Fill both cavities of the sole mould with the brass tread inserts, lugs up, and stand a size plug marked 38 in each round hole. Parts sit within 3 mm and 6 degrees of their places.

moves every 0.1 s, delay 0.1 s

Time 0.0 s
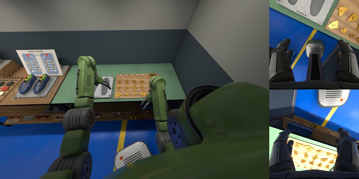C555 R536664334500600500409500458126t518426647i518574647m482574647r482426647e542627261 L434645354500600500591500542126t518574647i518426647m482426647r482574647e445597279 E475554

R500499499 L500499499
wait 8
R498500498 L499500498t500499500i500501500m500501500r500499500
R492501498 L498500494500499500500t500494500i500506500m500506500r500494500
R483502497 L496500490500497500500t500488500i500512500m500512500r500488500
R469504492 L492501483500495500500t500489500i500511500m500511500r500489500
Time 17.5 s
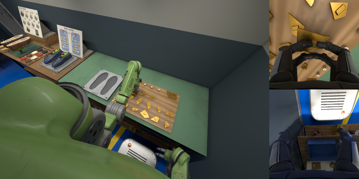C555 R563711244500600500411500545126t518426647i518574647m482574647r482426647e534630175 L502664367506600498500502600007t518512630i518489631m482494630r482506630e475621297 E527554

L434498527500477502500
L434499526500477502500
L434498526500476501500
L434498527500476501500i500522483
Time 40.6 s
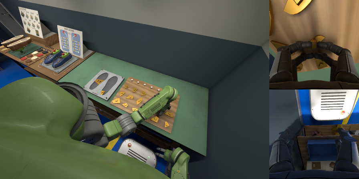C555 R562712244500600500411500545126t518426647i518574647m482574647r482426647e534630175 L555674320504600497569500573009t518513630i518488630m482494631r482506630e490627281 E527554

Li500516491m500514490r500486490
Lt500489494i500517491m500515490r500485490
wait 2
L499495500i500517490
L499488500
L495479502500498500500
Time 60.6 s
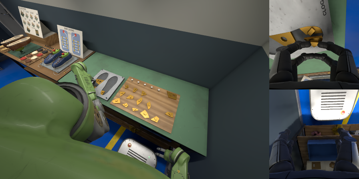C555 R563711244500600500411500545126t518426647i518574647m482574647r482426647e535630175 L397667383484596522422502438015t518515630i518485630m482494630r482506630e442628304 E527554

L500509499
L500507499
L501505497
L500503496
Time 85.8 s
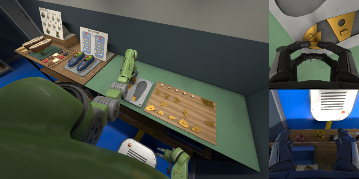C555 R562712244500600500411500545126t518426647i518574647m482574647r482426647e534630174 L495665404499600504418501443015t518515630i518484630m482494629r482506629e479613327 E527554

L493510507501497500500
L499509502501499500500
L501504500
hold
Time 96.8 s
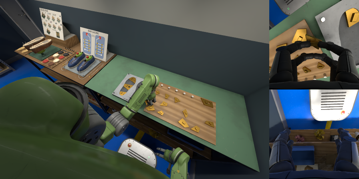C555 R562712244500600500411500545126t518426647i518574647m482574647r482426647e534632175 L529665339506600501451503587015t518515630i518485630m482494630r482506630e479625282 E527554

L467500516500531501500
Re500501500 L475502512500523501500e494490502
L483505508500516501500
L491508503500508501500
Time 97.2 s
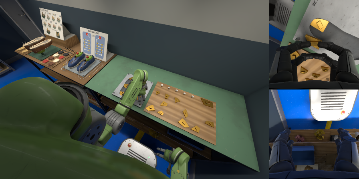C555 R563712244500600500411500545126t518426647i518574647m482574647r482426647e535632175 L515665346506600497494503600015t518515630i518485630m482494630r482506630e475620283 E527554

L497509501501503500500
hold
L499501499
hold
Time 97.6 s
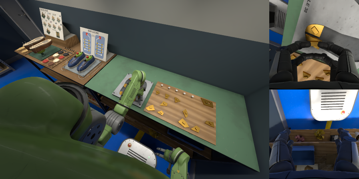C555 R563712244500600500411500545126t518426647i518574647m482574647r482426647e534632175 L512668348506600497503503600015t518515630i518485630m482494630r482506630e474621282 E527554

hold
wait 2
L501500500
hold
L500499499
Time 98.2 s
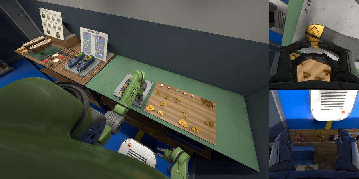C555 R563712244500600500411500545126t518426647i518574647m482574647r482426647e534632175 L512669347506600497502502600015t518515630i518485630m482494630r482506630e474621282 E527554

hold
hold
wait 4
L500504499
L500508499500500501500
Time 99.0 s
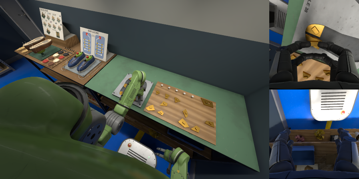C555 R563712244500600500411500545126t518426647i518574647m482574647r482426647e534632175 L513669347506600497502502600015t518515630i518485630m482494630r482506630e474621282 E527554

L500509499
L500507499
L500504499
hold
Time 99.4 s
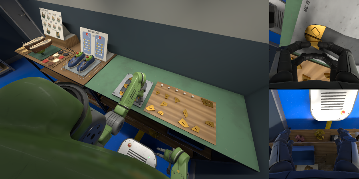C555 R563712244500600500411500545126t518426647i518574647m482574647r482426647e534632175 L513672347505600497502503600015t518515630i518485630m482494630r482506630e474623282 E527554

hold
hold
L499501498501501500500
L498502496501502500500
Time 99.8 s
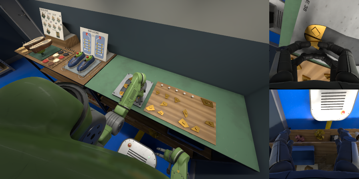C555 R563712244500600500411500545126t518426647i518574647m482574647r482426647e534632175 L513673347505600498502502600015t518515630i518485630m482494630r482506630e474623282 E527554

L498502497500502500500
L499502499t500491495i500514492m500512492r500488492
Lt500497499i500505498m500505498r500495498
Lt500501500i500500501m500499500r500501500
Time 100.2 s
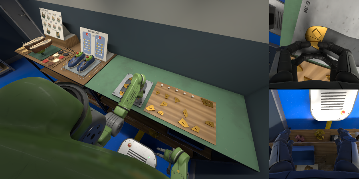C555 R563712244500600500411500545126t518426647i518574647m482574647r482426647e535632175 L512674346505600498505502600015t518515630i518485630m482494630r482506630e473624281 E527554

Lt500502500i500499500
Lt500502500i500499500m500498500r500502500
Lt500502500i500498500m500498500r500502500
Lt500505500i500494500m500493500r500507500
Lt500507501i500492500m500489500r500512500
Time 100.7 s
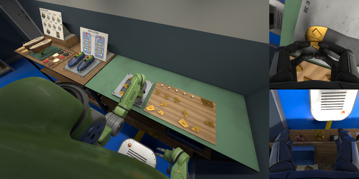C555 R563712244500600500411500545126t518426647i518574647m482574647r482426647e534632175 L512674346505600498505502600020t518518630i518482631m482491630r482508630e473624281 E527554

Li500492499m500490500
Lt500504500
L500499499t500503501i500501500
L500494499i500504501
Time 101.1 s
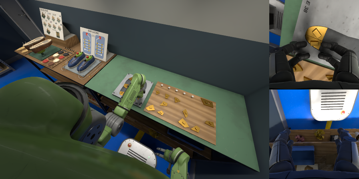C555 R563712244500600500411500545126t518426647i518574647m482574647r482426647e534632175 L512674346505600498505502600034t518524630i518474630m482481630r482519630e473624281 E527554

L502488499500501500500t500494501i500502501m500502500r500498500
L508484497500505500500t500492500i500505500
L516483495500511500500i500505500
L526489492500519500500t500500499i500502499
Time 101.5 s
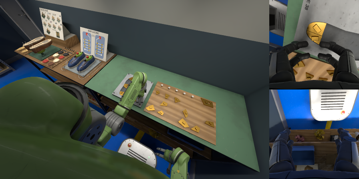C555 R563712244500600500411500545126t518426647i518574647m482574647r482426647e535632175 L515669345505600498510502599024t518519631i518479631m482482630r482518630e474622281 E527554

L536496489500527500500t500497497i500506497m500507497r500493497
L544499487500533499500t500501499i500502499m500501499r500499499
L548499485500536499500t500497499i500507498m500506498r500494498
L549499485501537499500t500500502i500499502m500497502r500503502
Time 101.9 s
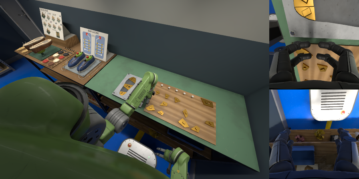C555 R563712244500600500411500545126t518426647i518574647m482574647r482426647e535632175 L531667341503600496550502586019t518518629i518483629m482486629r482515629e480618284 E527554

L548499486501537499500
L547500486500537499500t500501501
L546499487500536498500
L541499489500532498500m500499500
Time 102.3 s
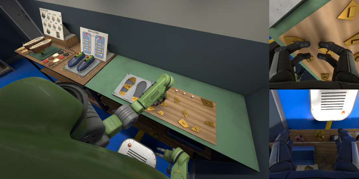C555 R562712244500600500411500545126t518426647i518574647m482574647r482426647e534632175 L549667335501600495585502552019t518517631i518483631m482484630r482516631e492614288 E527554

L533499491500526498500
L522500494500518498500
L512500496500511499500
L505499499500505499500
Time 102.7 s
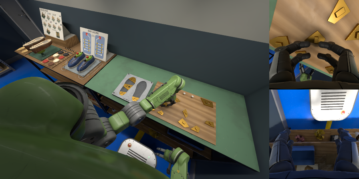C555 R562712244500600500411500545126t518426647i518574647m482574647r482426647e534632175 L565667331500600495599501513019t518518631i518483631m482483631r482517631e501610290 E527554

hold
hold
hold
hold
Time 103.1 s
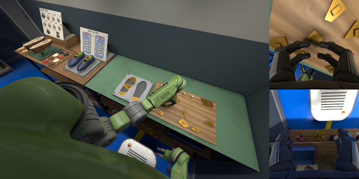C555 R562712244500600500411500545126t518426647i518574647m482574647r482426647e534632175 L566667331500600494599500511019t518518631i518483631m482483631r482517631e503610291 E527554

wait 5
L499503499
L499507499501500500500
L499512499
L499516499t500497500i500503500m500503500r500497500
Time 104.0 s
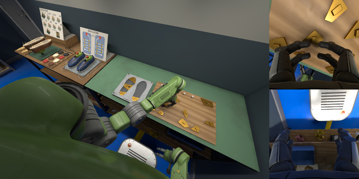C555 R562712244500600500411500545126t518426647i518574647m482574647r482426647e534632175 L566668331500600495599500511019t518518631i518483631m482483631r482517631e502611290 E527554

L499514499t500495500i500505500m500505500r500495500
L499509499t500495500i500505500m500505500r500495500
L499505500t500496500i500505500m500505500r500495500
L499503500t500497500i500501500m500505500r500495500
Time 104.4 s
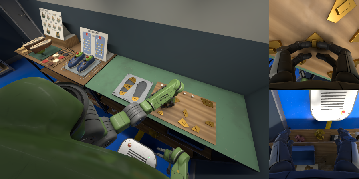C555 R562712244500600500411500545126t518426647i518574647m482574647r482426647e534632175 L566674331500600495599500511011t518513631i518486631m482487631r482513631e502613290 E527554

Lt500502500m500505500r500495500
L499502499m500505500r500495500
Lm500505500r500495500
Lt500496498i500506497m500505496r500495496
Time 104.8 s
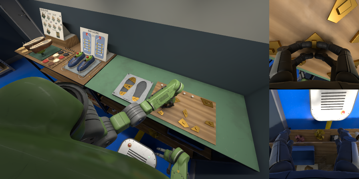C555 R562712244500600500411500545126t518426647i518574647m482574647r482426647e534632175 L566675331500600496599500511010t518513630i518487630m482492631r482507631e502614290 E527554

Lt500491496i500512494m500511492r500489492
Lt500488494i500517490m500515488r500485488
Lm500514490
Lt500489494i500517490m500515490r500485490
Li500518490
hold
L499500500
L499495500
L498488500
L495479504
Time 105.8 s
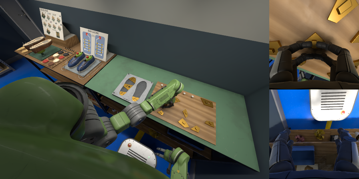C555 R562712244500600500411500545126t518426647i518574647m482574647r482426647e534632175 L566674331500600495599500511007t518511630i518488630m482495629r482505629e502614290 E527554

L488474508
L477479517500501500500
L466488526500502500500
L456496533500503501500
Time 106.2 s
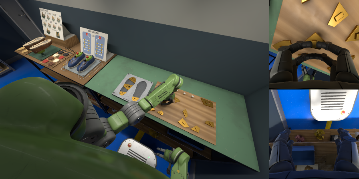C555 R562712244500600500411500545126t518426647i518574647m482574647r482426647e534632175 L560666335501600496599500510007t518511630i518488630m482495629r482505629e499610291 E527554

L449498539500503501500
Re500500499 L446499542500503501500e480493513
L445499542500504501500
L445499541500504501500
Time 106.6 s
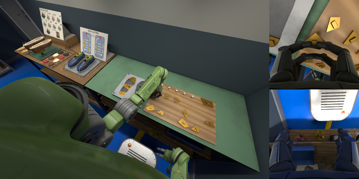C555 R562712244500600500411500545126t518426647i518574647m482574647r482426647e534632175 L540665351500600495600500506007t518511630i518488630m482495629r482505629e491609296 E527554

L446499542501504501500
L446499542501504502500
L446499542501503502500
L450499538501503501500
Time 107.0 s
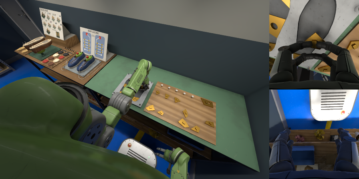C555 R562712244500600500411500545126t518426647i518574647m482574647r482426647e534632175 L516665370499600495600501500007t518511630i518488630m482495629r482505629e483606304 E527554

L457499533501503501500
L468503524
L479508516501501501500
L490511507
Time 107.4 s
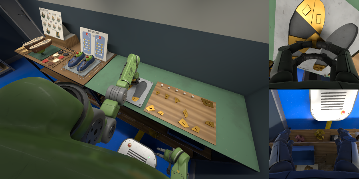C555 R563712244500600500411500545126t518426647i518574647m482574647r482426647e535632174 L498666384498600495600502496007t518511630i518488630m482495629r482505629e478603313 E527554

L497509502
L500504500
L500500499
hold
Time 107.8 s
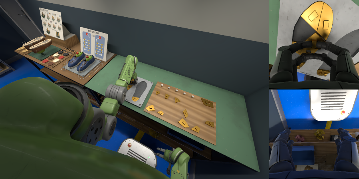C555 R562712244500600500411500545126t518426647i518574647m482574647r482426647e534632175 L495670387497600495600503496007t518511630i518488630m482495629r482505629e477605315 E527554

hold
hold
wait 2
L501501498
L501503498
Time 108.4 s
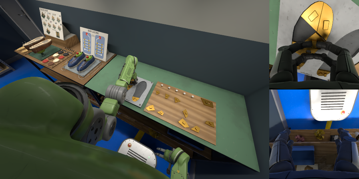C555 R562712244500600500411500545126t518426647i518574647m482574647r482426647e534632175 L495670386497600495600503496007t518511630i518488630m482495629r482505629e477605315 E527554

L500505498
L500505499
L500505498
L501503498
